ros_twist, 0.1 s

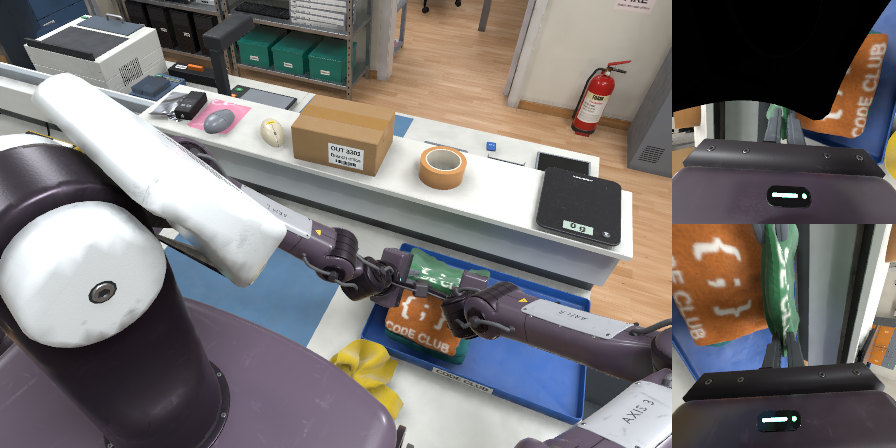R 620 -173 176, 74 1 -68, 68 0 74, 8. L 617 -50 177, 70 -30 -64, -67 0 -74, 7. Base. Camera -11 -156 975, 64 29 -72, 41 -91 -1

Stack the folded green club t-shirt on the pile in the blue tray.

right_twist: {linear: {x: -0.077, y: -0.003, z: -0.094}, angular: {x: 0.02, y: 0.13, z: 0.00}}
right_gripper: {position: 0.005}
left_twist: {linear: {x: -0.076, y: -0.002, z: -0.095}, angular: {x: -0.02, y: 0.08, z: 0.00}}
left_gripper: {position: 0.005}
cmd_vel: {linear: {x: 0.000, y: 0.000}, angular: {z: 0.00}}
